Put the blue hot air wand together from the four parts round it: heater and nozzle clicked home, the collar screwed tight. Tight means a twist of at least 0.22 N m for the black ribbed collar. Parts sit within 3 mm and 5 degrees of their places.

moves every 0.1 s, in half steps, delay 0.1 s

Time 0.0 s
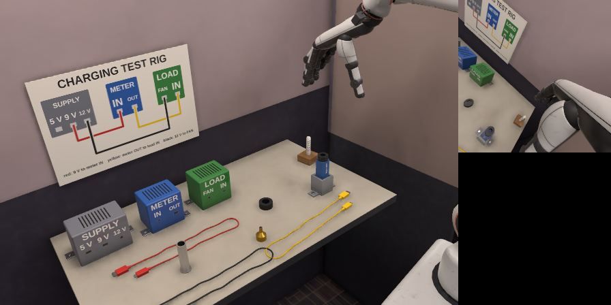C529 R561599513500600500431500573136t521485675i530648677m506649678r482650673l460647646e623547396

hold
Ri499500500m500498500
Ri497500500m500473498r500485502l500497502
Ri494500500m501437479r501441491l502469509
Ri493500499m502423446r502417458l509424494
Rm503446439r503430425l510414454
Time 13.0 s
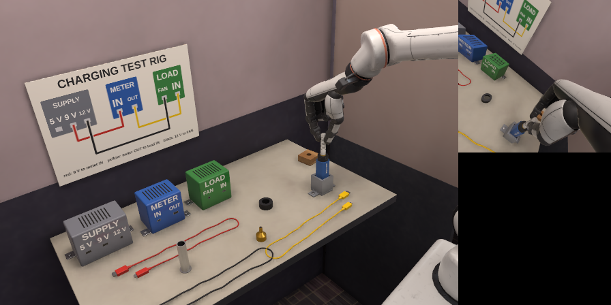C529 R552628495500600501437499578000t520552676i523581678m509564589r485561579l469559572e632550386

R502502498t500499500
Rt500498500i500501500
R502498500t500498500i499502500
R502482500t501494500i499506500m500499502r500499502l500499502
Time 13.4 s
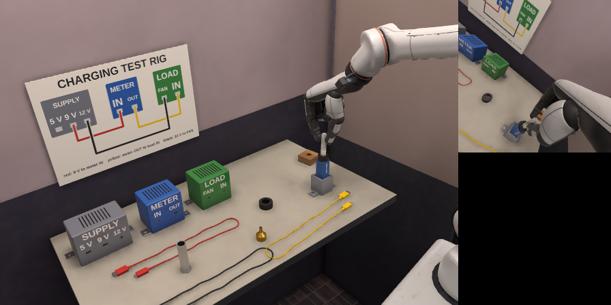C529 R553628495500600500437500578002t519550676i523583678m509564589r485561579l469559572e632550386

R498462498t501488501i498513500m500501505
R481446485t501485501i499515500m500500507r500497508l501497507
R461446471m500496508r500498506l501498505
R440470456m499498509r501496506l502497505
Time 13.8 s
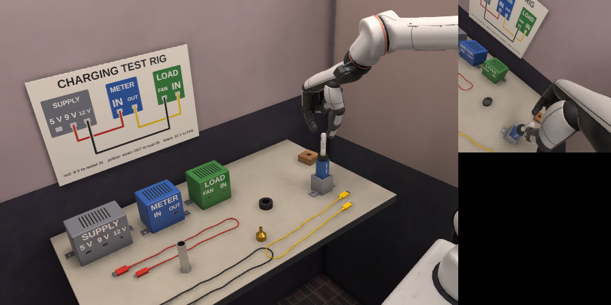C529 R550620493500600500437500578023t520537677i521597678m509564595r486558585l469557577e633551385

R422496444t501498500m499499507r501498505l501499506
R414512436
R414516436500500502500m500500503r500500503l500501504
R416516436r499501502
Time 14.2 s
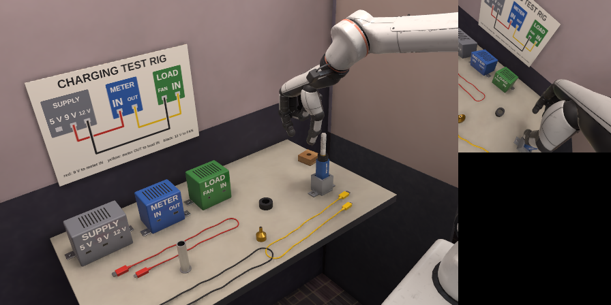C529 R533619480501600501438500578026t521534677i521600678m509561603r487556591l470555584e637550391

R418516437r499501502
R416516436m500501501
R418516437498500502500
R418516437
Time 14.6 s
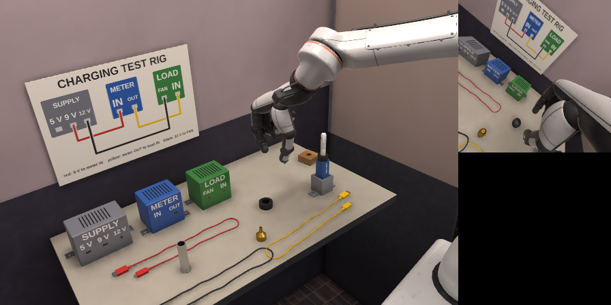C529 R515623466501600501438500578026t521533677i521600678m509561605r486557593l469556585e634548400

R417516439r500500501
R415516438
R416516436
R416514436
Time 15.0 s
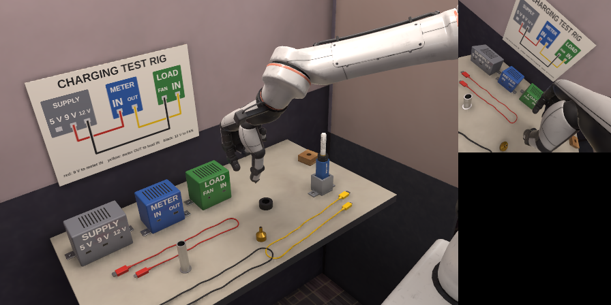C529 R497626453501600500438500579027t521533677i521600678m509562605r486557594l469556585e622547406

R418514437
R418516437499500504500
R419516439
R421520439
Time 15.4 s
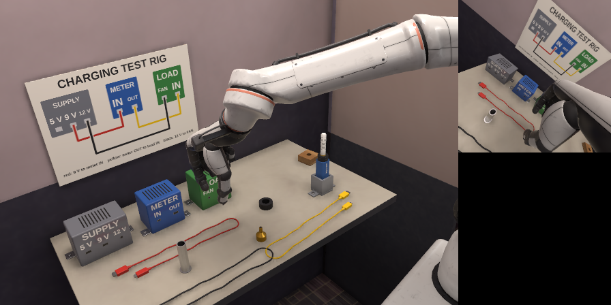C529 R478630439501600501438500579027t521533677i521600678m509562605r486557594l469556585e606548408

R423526442
R437542451
R453554465
R476550480
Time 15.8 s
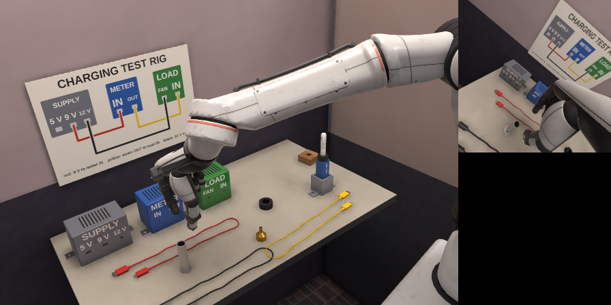C529 R462637427501600501438500579027t521533677i521600678m509562605r486557594l469556585e590552407

R491536494
R500516500500500502500
hold
R504498501
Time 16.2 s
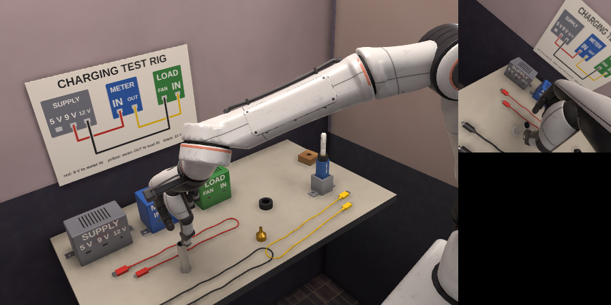C529 R460644425500600500439500579027t521533677i521600678m509562605r486557594l469556585e584554406

hold
hold
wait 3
R504496501
hold
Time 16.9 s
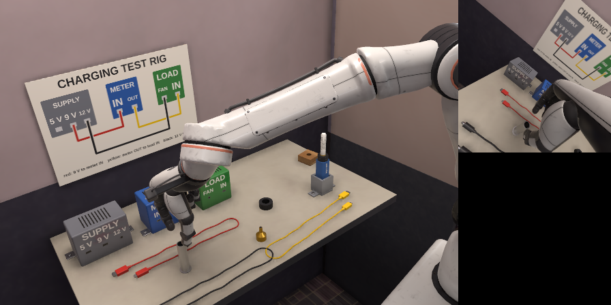C529 R460644425500600500438500579027t521533677i521600678m509562605r486557594l469556585e585553406

hold
hold
R502512498t500505500i500495500
R502528498
R504540499i500495500
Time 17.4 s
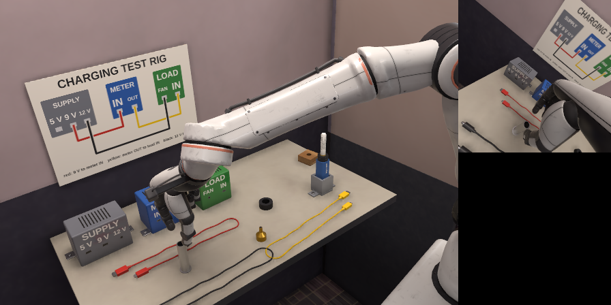C529 R460645425500600500438500579025t521534677i521599678m509562605r486557594l469556585e584553406

R504544499t500504500i500495500
R504540499t500504500i500495500
R502526500t500504500i500495500
R502512500t500504500i500495500
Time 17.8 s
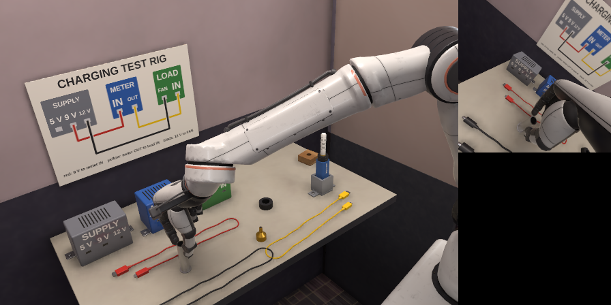C529 R460654425500600500438500579016t522540677i522593678m509562605r486557594l469556585e582554406

R502502500t500504500i500495500
Rt499504500i500494500
Rt499504500i500494500
Rt500504500i501494500
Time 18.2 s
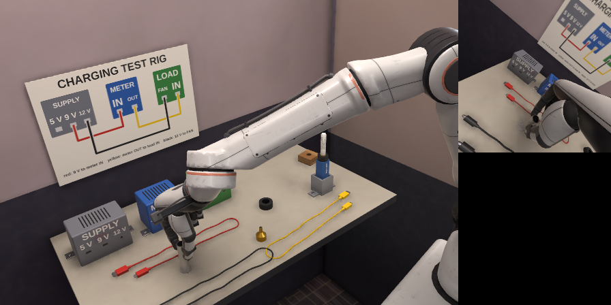C529 R460656425500600500439500579007t521545677i522586678m509562605r486557594l469556585e582555406

Rt501503499i501496499
Rt501509497i501491496m500500497r500501497l501500497
Rt502515495i502486494m500499495r500500496l501501496
Rt502516495i502485495m500500495r500500496
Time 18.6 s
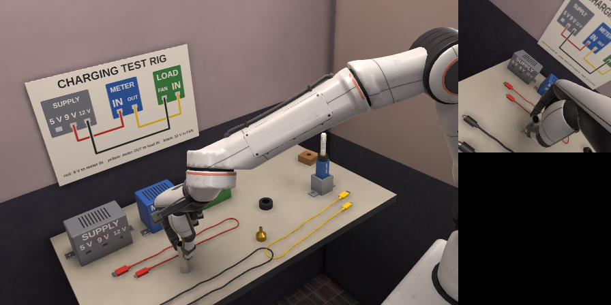C529 R460656425500600500439500579005t521546676i522583678m509562604r486557592l470556583e582555406

Rm500500495r500500496l501501496
Rm500500496r500500496
Rm500500496r500501496l501501497
Rm500500496r500501496l500501497
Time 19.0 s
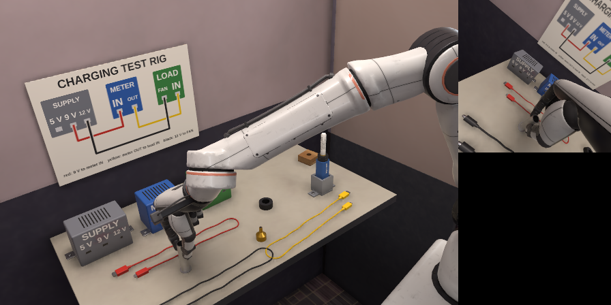C529 R460656425500600500439500579004t521547676i522583678m509562598r486557588l470557579e582555406

Rm500500496r500501496l500501497
R502494500m500500496r500501496l500501497
R503480503m500500496r500501496l500501497
R505460503m500500496l500501497
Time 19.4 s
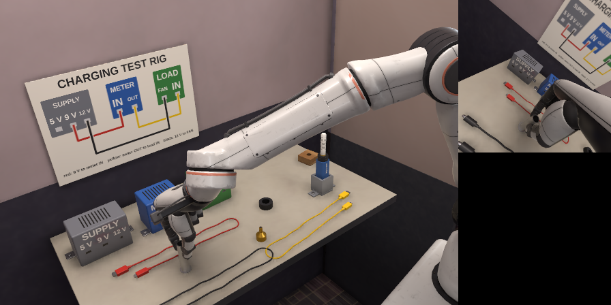C529 R460656425500600500439500579005t521547676i522583678m509563594r486558583l470558575e582555406

R518438512m500501497r499502498
R534426524
R552428540
R570438553
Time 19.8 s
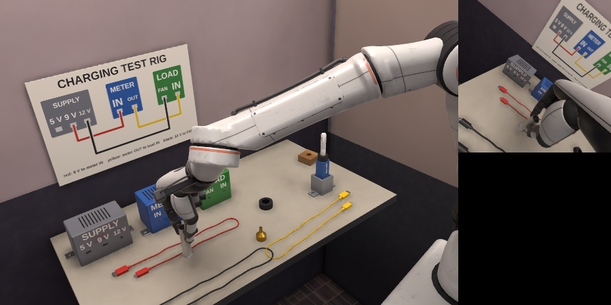C529 R465642429499600500438499579005t521547676i522583678m509564590r486560580l469560572e592551407

R579450561
R586456566
R588460567
R588460567
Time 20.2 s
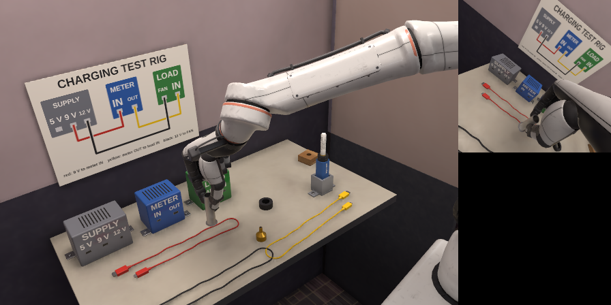C529 R482632442499600500438499579005t521547676i522583678m509564590r486560580l469560572e611547408

R586460566
R586462566
R586462566
R588462567
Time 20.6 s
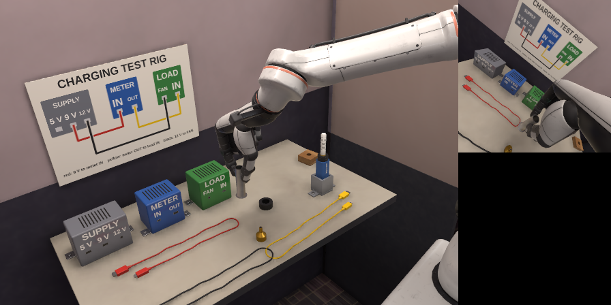C529 R500624456499600500438499579005t521547676i522583678m509564590r486560580l469560572e626547405

R586462566
R584462566
R586460566500502498500
R586462566
